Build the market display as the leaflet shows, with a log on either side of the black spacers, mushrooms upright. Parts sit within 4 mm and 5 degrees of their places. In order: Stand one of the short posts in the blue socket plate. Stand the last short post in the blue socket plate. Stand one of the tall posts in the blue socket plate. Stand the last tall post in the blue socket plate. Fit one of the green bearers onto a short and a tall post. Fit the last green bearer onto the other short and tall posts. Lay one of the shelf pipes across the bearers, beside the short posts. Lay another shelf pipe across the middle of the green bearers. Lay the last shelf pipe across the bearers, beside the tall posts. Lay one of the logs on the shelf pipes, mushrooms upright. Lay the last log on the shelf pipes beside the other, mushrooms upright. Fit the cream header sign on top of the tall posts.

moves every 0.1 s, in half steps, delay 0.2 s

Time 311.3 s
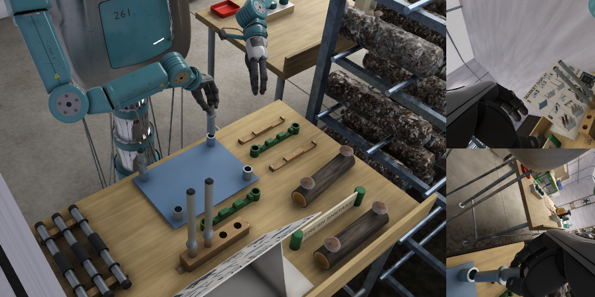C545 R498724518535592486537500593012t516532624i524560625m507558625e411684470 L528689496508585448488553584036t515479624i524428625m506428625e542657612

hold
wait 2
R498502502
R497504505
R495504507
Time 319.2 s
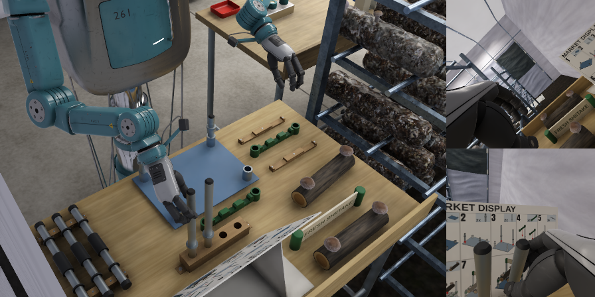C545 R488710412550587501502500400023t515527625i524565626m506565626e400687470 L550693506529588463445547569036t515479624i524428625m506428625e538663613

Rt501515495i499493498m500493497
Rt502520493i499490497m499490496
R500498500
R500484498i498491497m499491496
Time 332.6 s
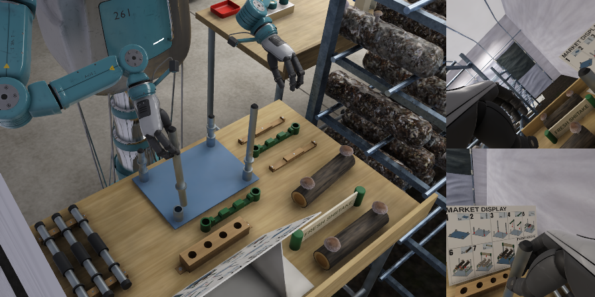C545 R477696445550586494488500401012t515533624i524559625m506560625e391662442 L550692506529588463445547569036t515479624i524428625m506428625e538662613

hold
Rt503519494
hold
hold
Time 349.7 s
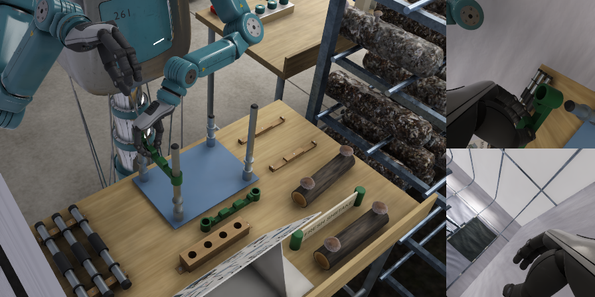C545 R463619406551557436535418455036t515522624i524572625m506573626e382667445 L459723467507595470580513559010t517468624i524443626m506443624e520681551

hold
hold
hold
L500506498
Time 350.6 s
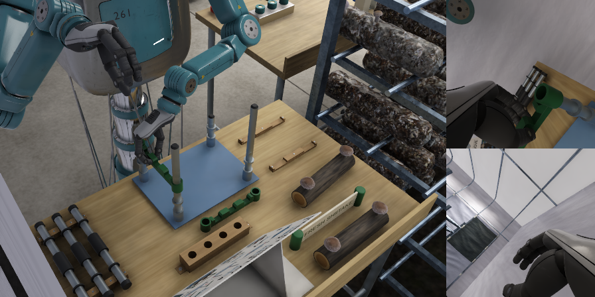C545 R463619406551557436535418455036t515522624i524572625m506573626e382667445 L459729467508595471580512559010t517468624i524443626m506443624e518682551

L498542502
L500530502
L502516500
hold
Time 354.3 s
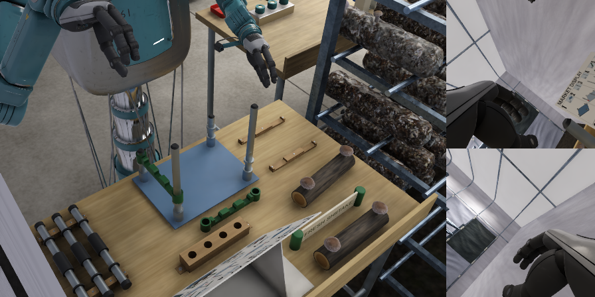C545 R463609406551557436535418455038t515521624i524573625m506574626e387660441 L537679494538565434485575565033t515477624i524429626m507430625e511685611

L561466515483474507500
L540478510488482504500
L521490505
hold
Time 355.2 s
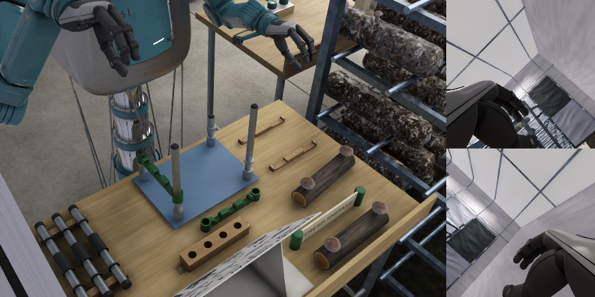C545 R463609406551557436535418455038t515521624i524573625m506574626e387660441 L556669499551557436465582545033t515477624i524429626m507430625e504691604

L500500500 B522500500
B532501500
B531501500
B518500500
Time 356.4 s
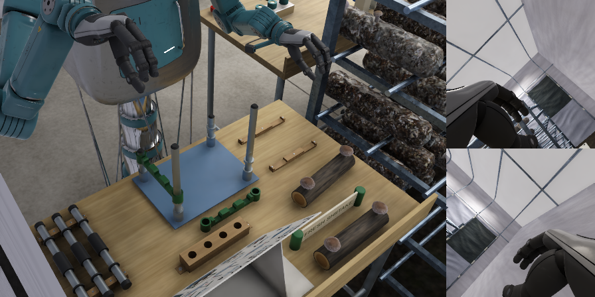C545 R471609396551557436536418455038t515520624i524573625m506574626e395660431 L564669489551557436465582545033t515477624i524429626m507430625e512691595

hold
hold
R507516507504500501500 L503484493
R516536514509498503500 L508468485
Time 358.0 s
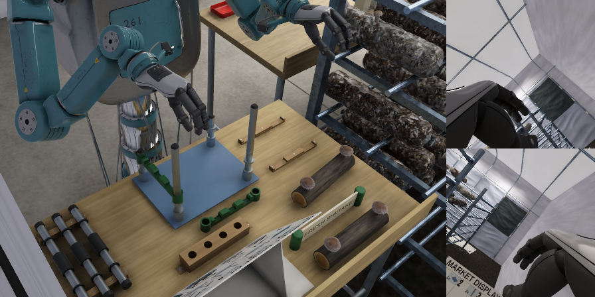C545 R491656420544582464550445433038t515520624i524573625m506574626e404678447 L570646477551557436465582545033t515477624i524429626m507430625e532685576

R536584551517496507500e512528541
R536586549517498507500e512524541
R534590547517498507500
R531590546515496506500
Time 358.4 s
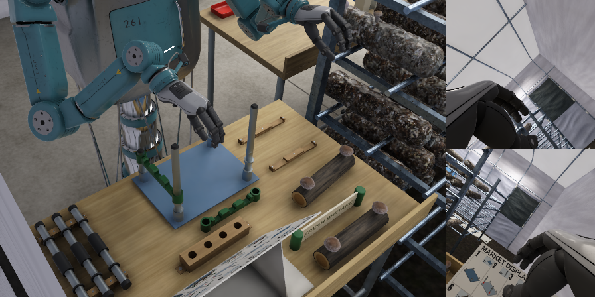C545 R499674431539589476554456428038t515520624i524573625m506574626e407685455 L570646477551557436465582545033t515477624i524429626m507430625e532685576

R529594544515496506500e499518533
R527596540513498506500e494508513
R522598535511498504500e491506509
R517600532511498504500e493510521
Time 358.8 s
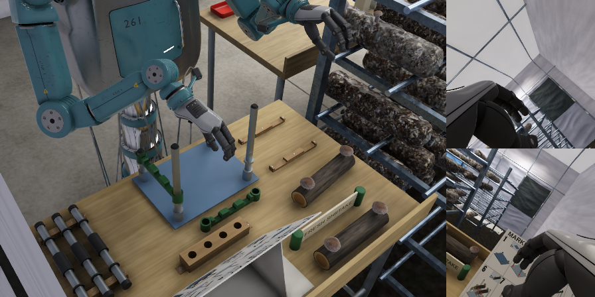C545 R505694441535593487557468425038t515520624i524573625m506574626e408689464 L570646477551557436465582545033t515477624i524429626m507430625e532685576

R517602532511498504500e497514531
R517600532510498502500e503512530
R515602530509498503500
R512600526509498503500
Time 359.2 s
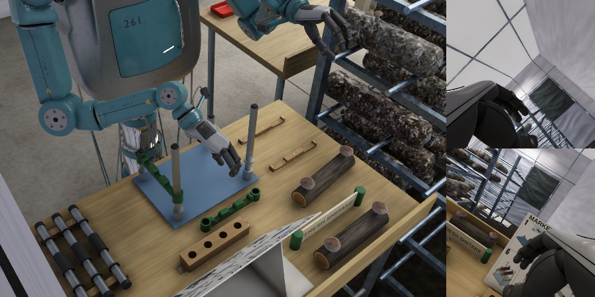C545 R509716448532595494559475424038t515520624i524573625m506574626e407691468 L570646477551557436465582545033t515477624i524429626m507430625e532685576

R512598524509498503500
R511590521507498503500
R510570515
R509546507502500500500
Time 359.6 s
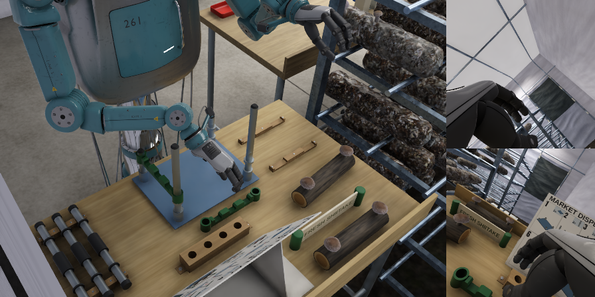C545 R512737454530595501561481423038t515520624i524573625m506574626e408693474 L570646477551557436465582545033t515477624i524429626m507430625e532685576

R505522503
hold
hold
hold
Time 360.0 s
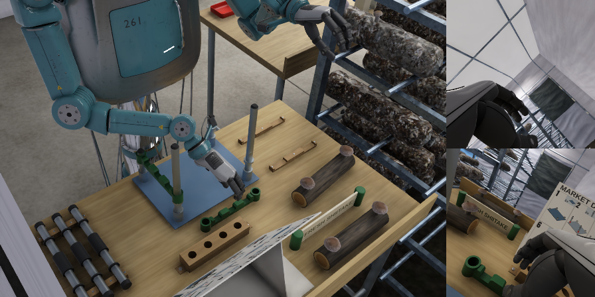C545 R514745456530595502561483423038t515520624i524573625m506574626e411694477 L570646477551557436465582545033t515477624i524429626m507430625e532685576

R508524499e514496498
R516548500e529494504
R520560501e538494510
R519558503
R514546502
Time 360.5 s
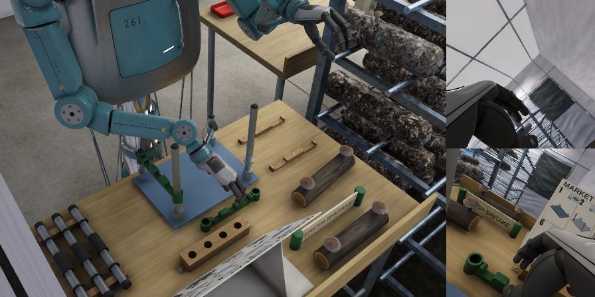C545 R515750456530595502561483423038t515520624i524573625m506574626e414693478 L570646477551557436465582545033t515477624i524429626m507430625e532685576

R510532502e527492502
R504516501
hold
hold
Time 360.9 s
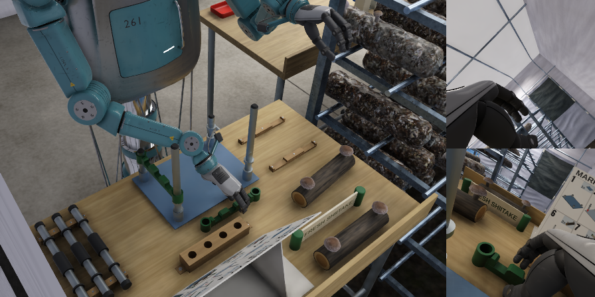C545 R518760456530595502561483423038t515520624i524573625m506574626e421691480 L570646477551557436465582545033t515477624i524429626m507430625e532685576

R500502500500500502500
hold
R500500500t500505500i500495500m500494500
hold
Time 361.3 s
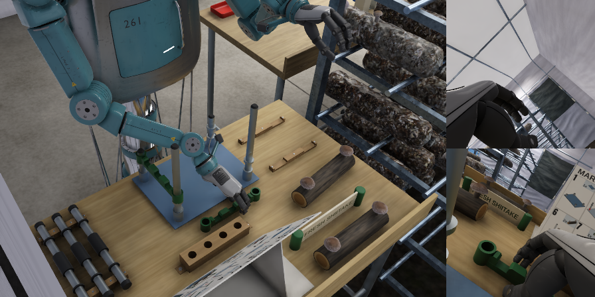C545 R519761456529596502561483423038t515520624i524573625m506574626e422691480 L570646477551557436465582545033t515477624i524429626m507430625e532685576

Rt500505500i500494500m500494500e499498492
Rt500504500i500494500m500494499
Rt500504500i500494500m500494500
Rt500504500i500494500m500494500
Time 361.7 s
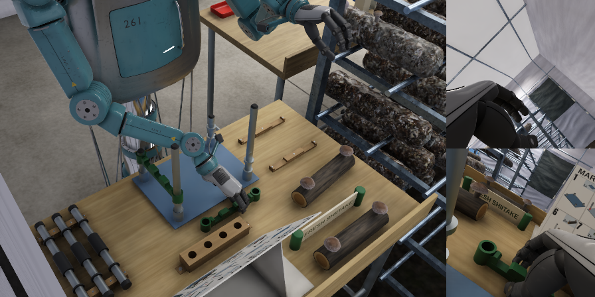C545 R518761456529596502561483423025t515526624i524566626m506566626e422691479 L570646477551557436465582545033t515477624i524429626m507430625e532685576

Rt500504500i499500500m500495500
Rt500504500m500494500
Rt500504500m500497500
Rt499500500i500499500
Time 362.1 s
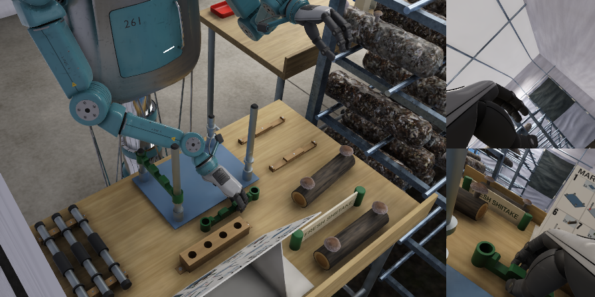C545 R518761456529596502561483423016t516531624i524563626m506560626e422691478 L570646477551557436465582545033t515477624i524429626m507430625e532685576

Rt500510497i500493498m500495497
R500500498t502520493i499489497m499490495
Rt503527489i498487495m499486493
Rt503525490i498489496
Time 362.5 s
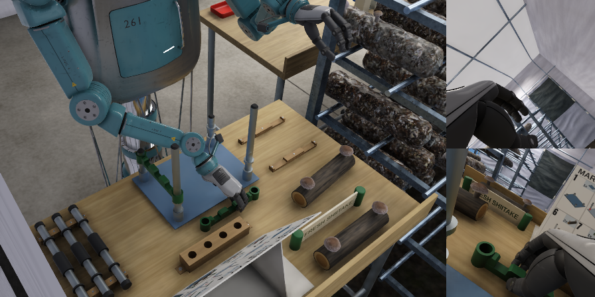C545 R518761456529596502561483423012t515532624i524560625m507559626e422691478 L570646477551557436465582545033t515477624i524429626m507430625e532685576

Rt502525490i498488496m499486493
hold
hold
Rt504525490
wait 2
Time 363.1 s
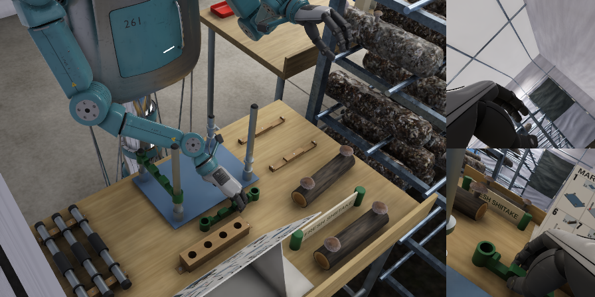C545 R518761456529596502561483423010t516533624i523559625m506558625e422691478 L570646477551557436465582545033t515477624i524429626m507430625e532685576

Rt503525490
hold
Rt502525490
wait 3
R500480500
R500456500
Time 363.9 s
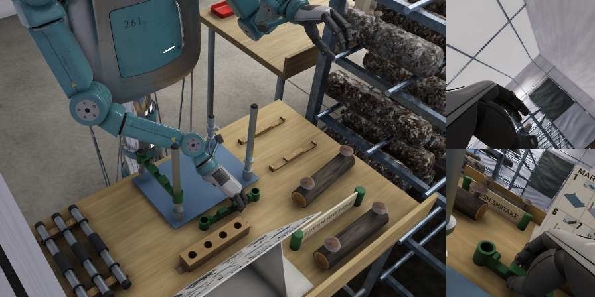C545 R518761456529596502561483423010t516533624i523559625m506558625e422691478 L570646477551557436465582545033t515477624i524429626m507430625e532685576

R494438501500494500500
R484432502500488500500
R473440508500476500500
R464450516500466500500e440490441
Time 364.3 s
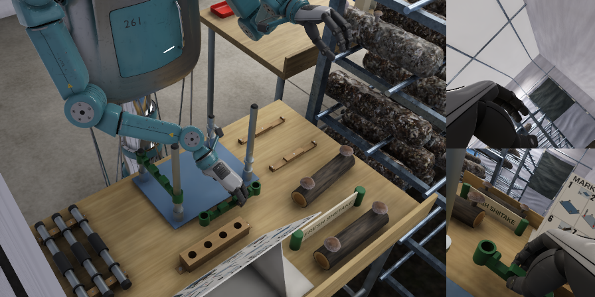C545 R518753456529596503562483424010t516533624i523559625m506558625e418692476 L570646477551557436465582545033t515477624i524429626m507430625e532685576

R463446524500462500500e443482432
R466434532500462500500
R472418539502462500500
R477406544502464500500
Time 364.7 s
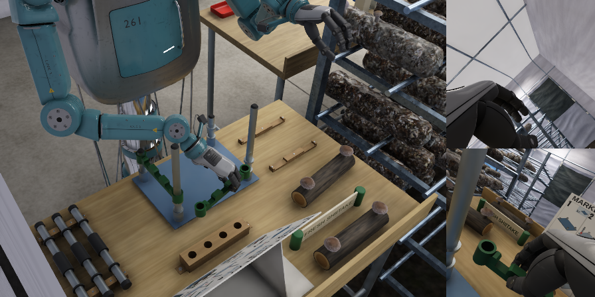C545 R511741459528596508577483439010t516533624i523559625m506558625e406690465 L570646477551557436465582545033t515477624i524429626m507430625e532685576

R481402547500466500500
R485402549500466500500e504462449
R490402550500466500500e514460449
R492402550500466500500e525458454
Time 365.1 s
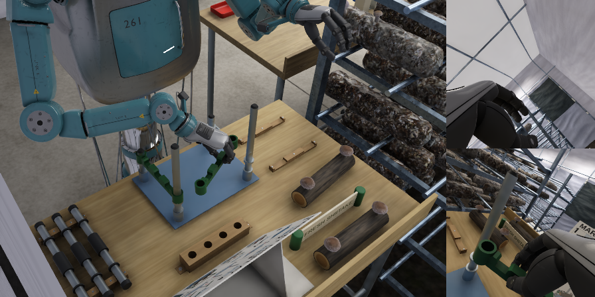C545 R506723469526595516590482461010t516533624i523559625m506558625e400684454 L570646477551557436465582545033t515477624i524429626m507430625e532685576

R496408551500462502500
R500412549500462502500
R503422546502462500500
R505432542502462500500
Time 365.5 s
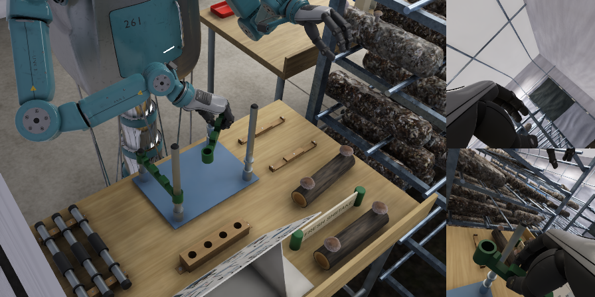C545 R503703480520596521597483485010t516533624i523559625m506558625e404676444 L570646477551557436465582545033t515477624i524429626m507430625e532685576

R506442541500460500500
R508452539500462500500
R510462541500462500500
R512468539500462500500
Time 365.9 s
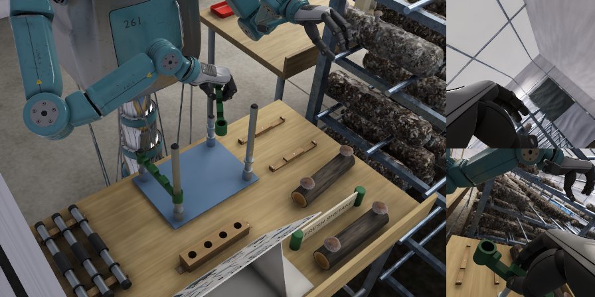C545 R504688489513596526598483513010t516533624i523559625m506558625e413667438 L570646477551557436465582545033t515477624i524429626m507430625e532685576

R514472538500462500500
R514476540502462500500
R514482538502464500500
R513490534500468498500
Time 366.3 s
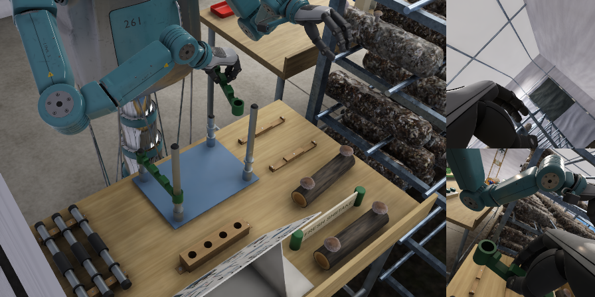C545 R506681498505596529590483540010t516533624i523559625m506558625e423661437 L570646477551557436465582545033t515477624i524429626m507430625e532685575

R508508523500478498500
R504520514500488500500
R501518506500494500500
hold
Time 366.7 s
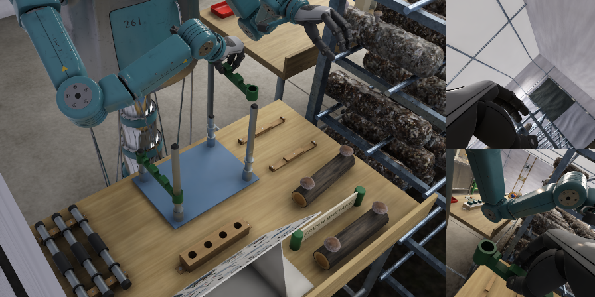C545 R508680505499596530579482559010t516533624i523559625m506558625e431659440 L570646477551557436465582545033t515477624i524429626m507430625e532685575

hold
hold
R500504500498500500500
R500510502496498501500
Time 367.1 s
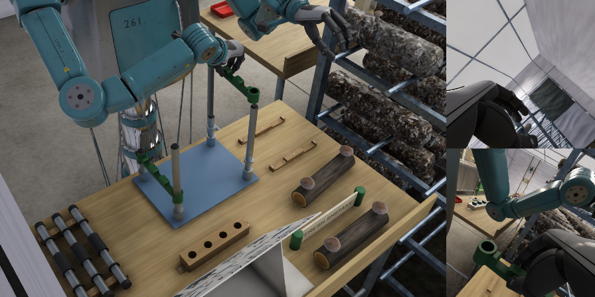C545 R508682506498595530577482561010t516533624i523559625m506558625e432660441 L570646477551557436465582545033t515477624i524429626m507430625e532685576

R500512502494496501500
R500512502494496501500
R502512502494496499500
R502514502496496499500
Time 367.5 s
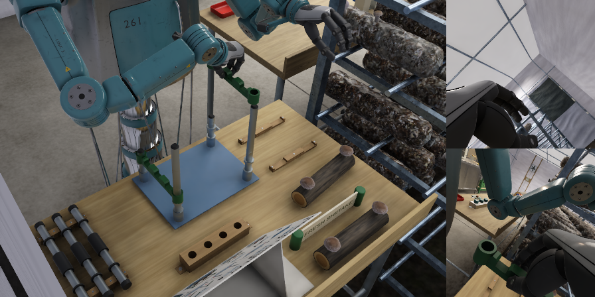C545 R508684506498596527576484563010t516533624i523559625m506558625e432660442 L570646477551557436465582545033t515477624i524429626m507430625e532685576

R500516502
R498516502
R500516500
R500520500498500500500
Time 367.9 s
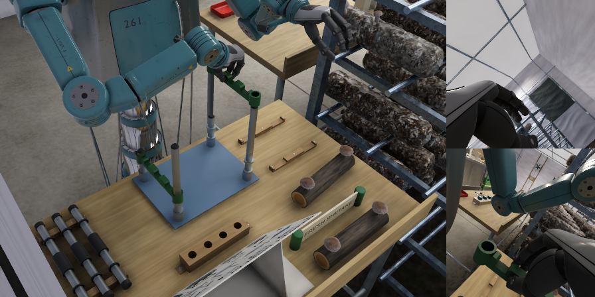C545 R508687506497597525574486565010t516533624i523559625m506558625e433661442 L570646477551557436465582545033t515477624i524429626m507430625e532685576

R500534500
R500550500
R500562500
R500568500
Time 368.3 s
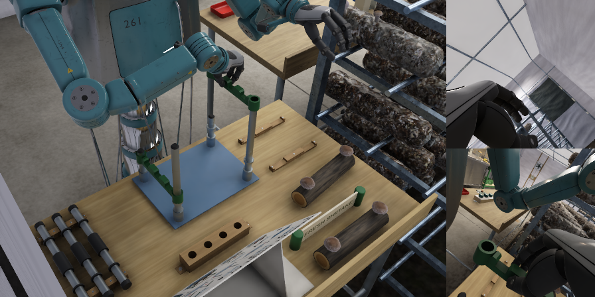C545 R508692506497597524574486565010t516533624i523559625m506558625e432663443 L570646477551557436465582545033t515477624i524429626m507430625e532685576

R500574500
R500574500
R498574500
R500570500
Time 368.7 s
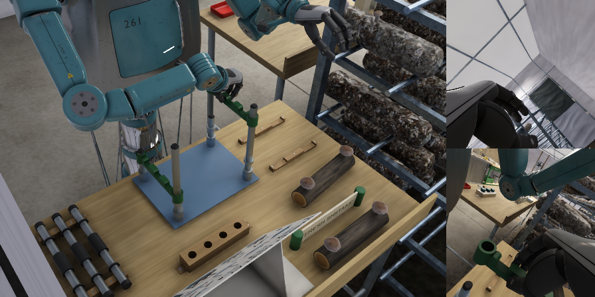C545 R508707506497597524574486565010t516533624i523559625m506558625e429669447 L570646477551557436465582545033t515477624i524429626m507430625e532685576

R500562500
R500550500
R500528500
R500508500
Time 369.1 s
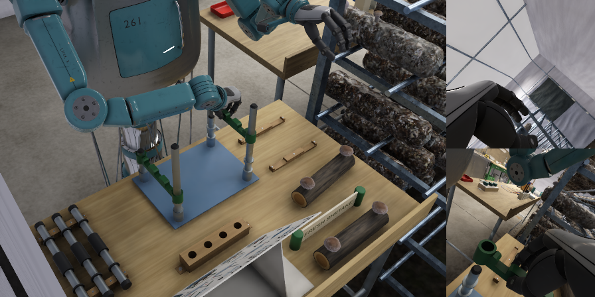C545 R508723506497597524574486565010t516533624i523559625m506558625e427675452 L570646477551557436465582545033t515477624i524429626m507430625e532685576

hold
hold
R500506500500500502500
R500514500500498502500
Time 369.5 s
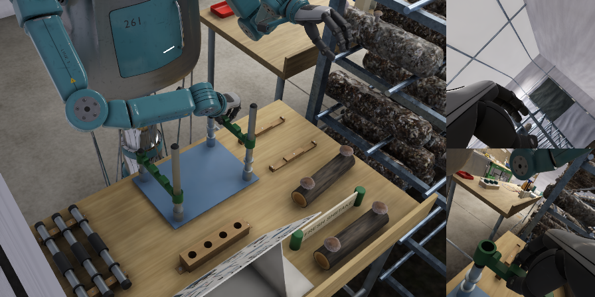C545 R508725506497597524574486565010t516533624i523559625m506558625e427675452 L570646477551557436465582545033t515477624i524429626m507430625e532685576

R500520500500498502500
R500526500
R500538500
R500546500e502508514
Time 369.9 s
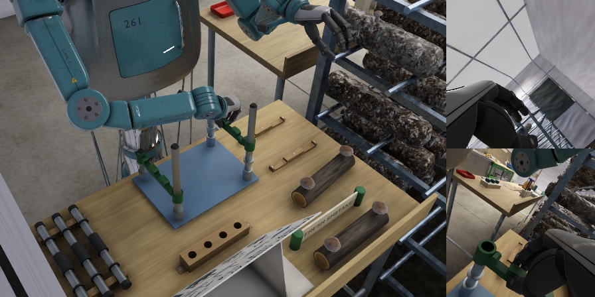C545 R508729506495597524574487566010t516533624i523559625m506558625e428676454 L570646477551557436465582545033t515477624i524429626m507430625e532685576

R500540500
R500530500
R500516502
hold
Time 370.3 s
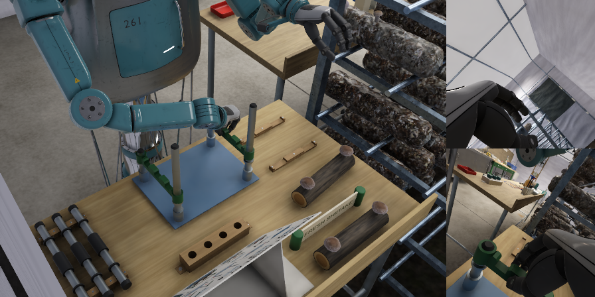C545 R508737506495597524574487566010t516533624i523559625m506558625e428678456 L570646477551557436465582545033t515477624i524429626m507430625e532685576

R498500500
hold
hold
hold
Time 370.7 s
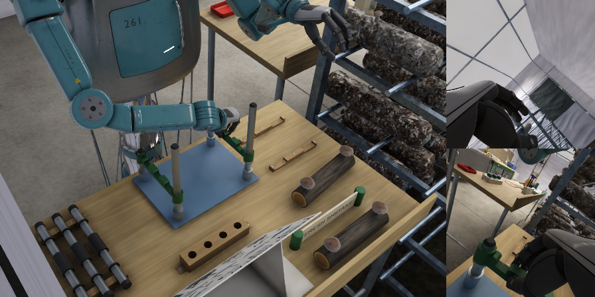C545 R508739506495597524574487566010t516533624i523559625m506558625e428678458 L570646477551557436465582545033t515477624i524429626m507430625e532685576

hold
R500500500t502513496i499494498m500493497
Rt501500500i500499500m500499500
Rt500499500i500501500m500501500
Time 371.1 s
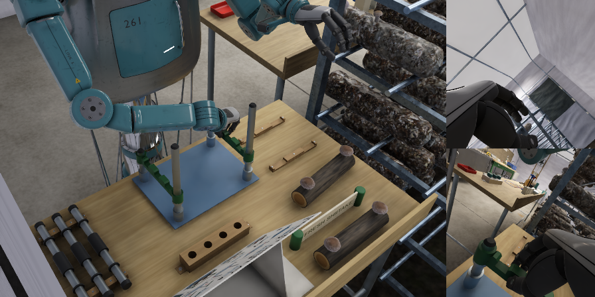C545 R508739506495597524574487566010t516533624i523559625m506558625e428678457 L570646477551557436465582545033t515477624i524429626m507430625e532685576

Rt500499500i500502500m500502500
Rt500499500i500503500m500502500
Rt500498500i500503500m500503500
Rt500493500i500508500m500510500
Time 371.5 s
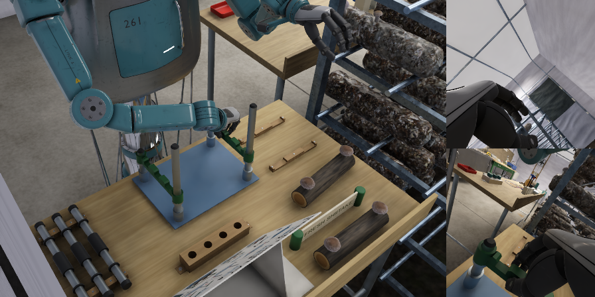C545 R508739506495597524574487566016t516530624i523561625m506560626e428678458 L570646477551557436465582545033t515477624i524429626m507430625e532685576

Rt499492500i500509500m500511500
hold
hold
hold
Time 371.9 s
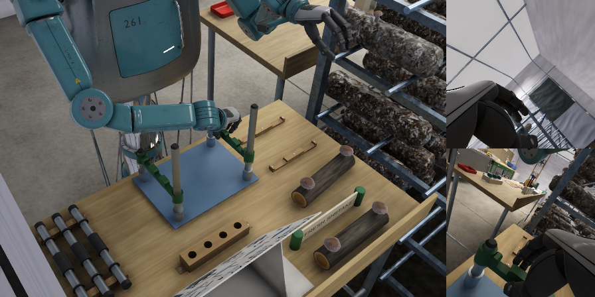C545 R508739506495597524574487566031t516523625i523570625m506570626e428678457 L570646477551557436465582545033t515477624i524429626m507430625e532685576

hold
R500490498
R501472494
R502450486500502500500
R501434482502504500500
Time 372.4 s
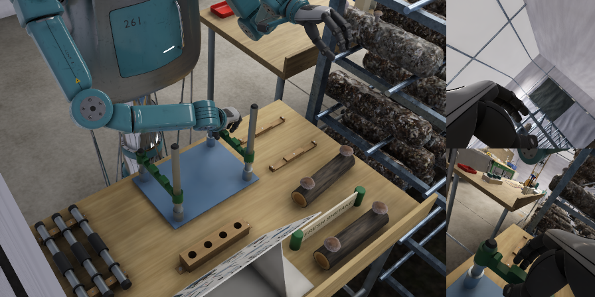C545 R508738506495597524574487566035t515522624i523571625m506571626e428678457 L570646477551557436465582545033t515477624i524429626m507430625e532685576

R486436474500514500500
R464448467500532500500
R446466464502548500500
R437482461502556500500
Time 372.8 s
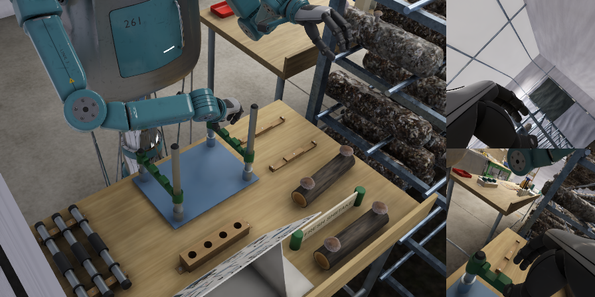C545 R508726502497597524577487562035t515522624i523571625m506572626e425675451 L570646477551557436465582545033t515477624i524429626m507430625e532685576

R437492459500558500500
R438498455498558500500
R440502451496556501500
R439504449496556501500
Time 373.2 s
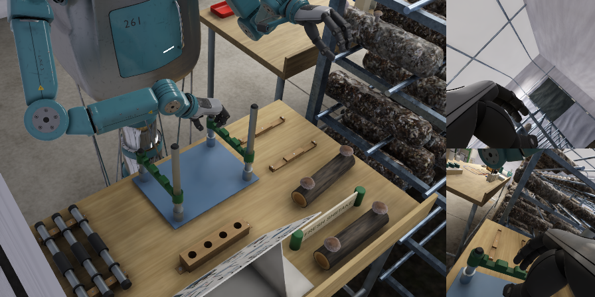C545 R496721494507597524595486529035t515522624i523571625m506572626e404678446 L570646477551557436465582545033t515477624i524429626m507430625e532685576

R441506446494558501500
R443510446492558501500
R445510446492558501500
R445512448492558499500
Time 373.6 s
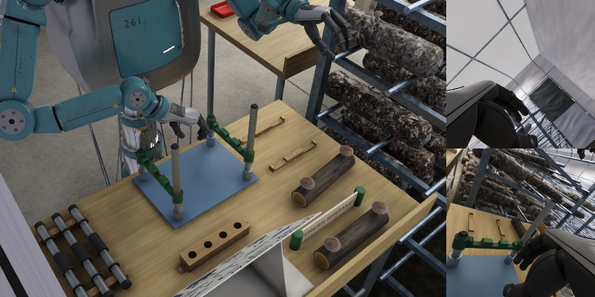C545 R483722483515597517598487488035t515522624i523571625m506572626e383683453 L570646477551557436465582545033t515477624i524429626m507430625e532685576

R446512450491558497500
R446512452491556497500e456508555
R447512456491556497500e466508554
R449514457491558497500e475510559
